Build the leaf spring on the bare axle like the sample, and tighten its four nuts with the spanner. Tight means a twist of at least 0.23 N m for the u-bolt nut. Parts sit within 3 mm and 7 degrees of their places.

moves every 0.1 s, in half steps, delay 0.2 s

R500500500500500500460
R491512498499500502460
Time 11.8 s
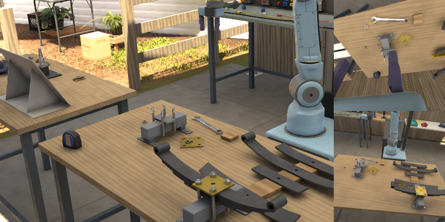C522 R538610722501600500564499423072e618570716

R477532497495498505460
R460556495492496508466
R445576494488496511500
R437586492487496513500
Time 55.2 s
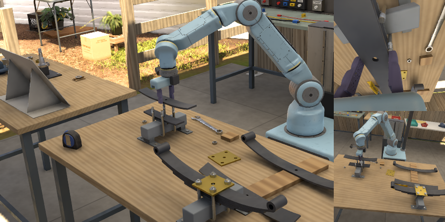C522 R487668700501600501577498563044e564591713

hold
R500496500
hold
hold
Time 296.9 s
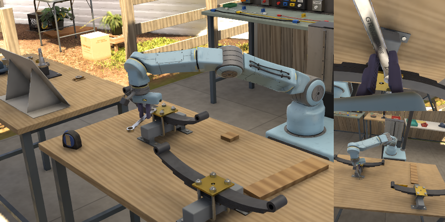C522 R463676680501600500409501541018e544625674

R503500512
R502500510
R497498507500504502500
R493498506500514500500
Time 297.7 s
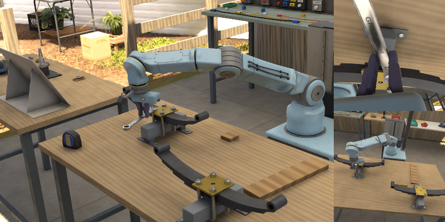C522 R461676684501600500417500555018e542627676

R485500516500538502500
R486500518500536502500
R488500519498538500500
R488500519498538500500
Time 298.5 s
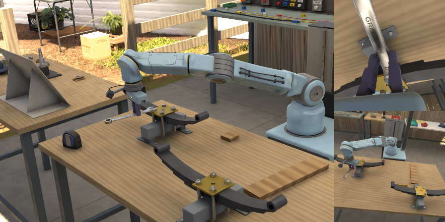C522 R456676691501600500460500592018e536634683

R495500524500540502500
R498500525500540502500
R500500525500540500500
R501500524500540500500
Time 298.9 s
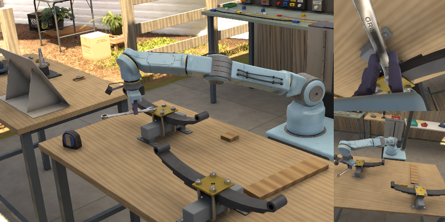C522 R455676696501600500487500599018e535635685

R503500522500534500500
R502500518500526500500
R503500512500518500500
R502500508
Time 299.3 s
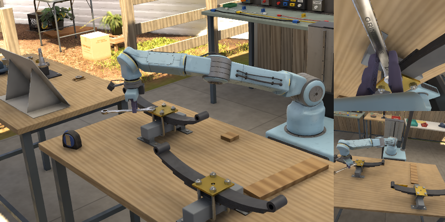C522 R455676700501600500512500599018e534636686

R501500504500504500500
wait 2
R500500502500500500500
R500500500500496500500
R500500498500494500500
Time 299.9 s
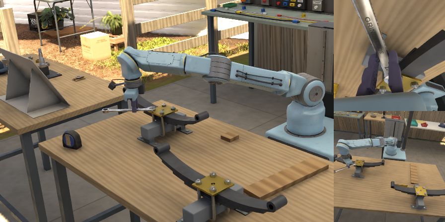C522 R455676701501600500515500599018e534636686

R497498497500492500500
R491498496
R485498495500496500500
R481490496
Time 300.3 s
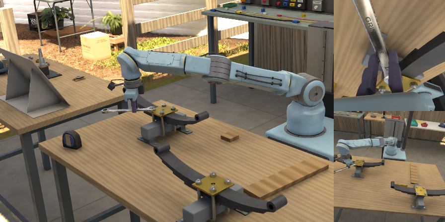C522 R454676700501600500511500599018e533636688

R479478497
R485468497499498502500
R498462500
R506468499
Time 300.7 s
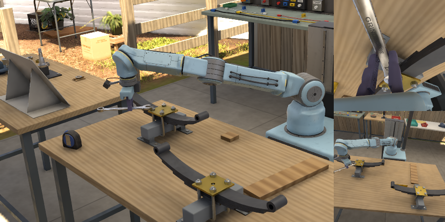C522 R450671700501600500509500600018e529641701

R502486501500498500500
hold
hold
hold
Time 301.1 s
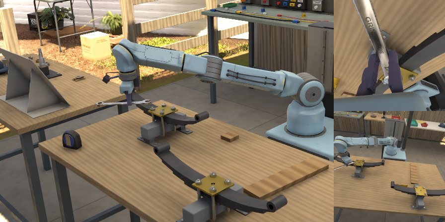C522 R450669700500600500509500600018e528641705

hold
R500500500e507496484
R502500500e506492474
R502500500500498500500e509492477
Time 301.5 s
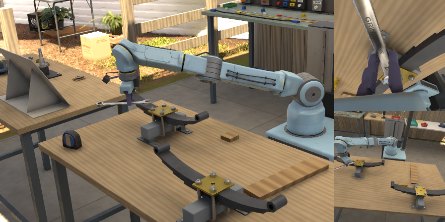C522 R451669700500600500509500600018e529640704

R502500501e506494482
R502500501500498500500e507494486
R502500500
R502500501500498500500
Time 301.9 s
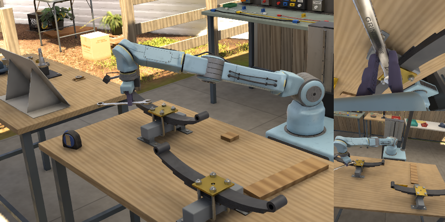C522 R451669700500600500507500600018e530639700

hold
R502500500500498500500
R502500500
R502500500500498500500
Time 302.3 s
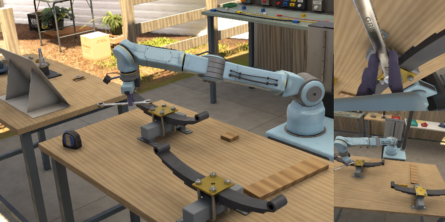C522 R451669700501600500506500600018e530638698

R502500500
R502500501500498502500
R502500501500498502500
R504500499500498500500
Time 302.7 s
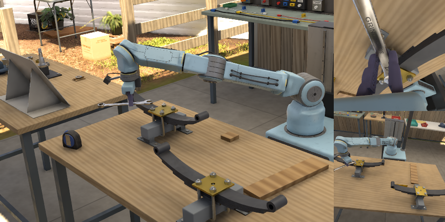C522 R452669700500600500504500600018e531637696

R502500501
R502500500500498500500
R502500501
R502500500500498500500
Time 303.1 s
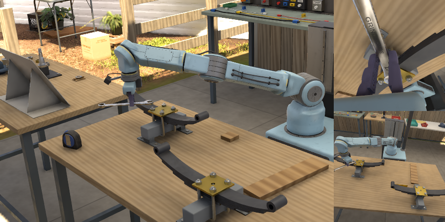C522 R452669700500600500503500600018e532636694

R502500501500498500500
R502502501500498500500
R502500500500498500500
R502500500500498500500
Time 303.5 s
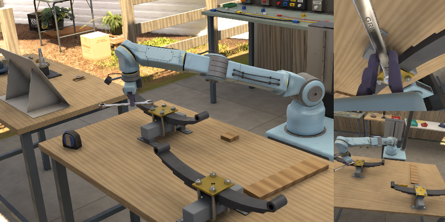C522 R453670700500600500502500600018e532636692

R502500501500498500500
R502500501500498500500
R502500500500498500500
R502500500500498500500
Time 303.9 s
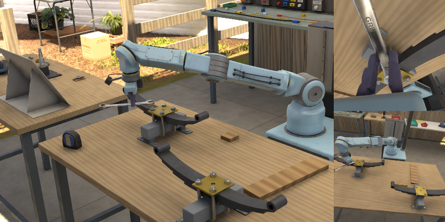C522 R453670700500600500500500600018e533635692

R502500501500498500500
R502500501500498500500
R502500500
R502500500500498500500
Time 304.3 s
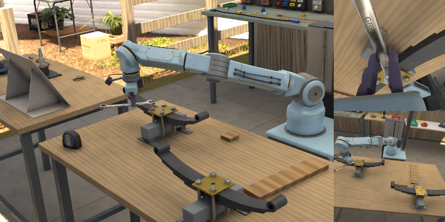C522 R454670700501600500498500600018e533635691

R502500501
R502500501500498500500
R502500501
R502500501500498502500
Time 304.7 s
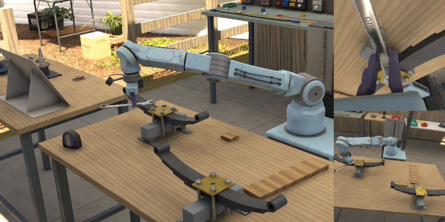C522 R454671701501600500497500600018e534634690

hold
R502500500500498500500
R502500501
R502500501500498500500
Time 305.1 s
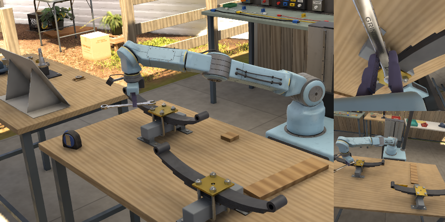C522 R455671701500600500496500600018e534634688

R502500500
R502502500500498500500
R502502501500498500500
R502500501500498500500
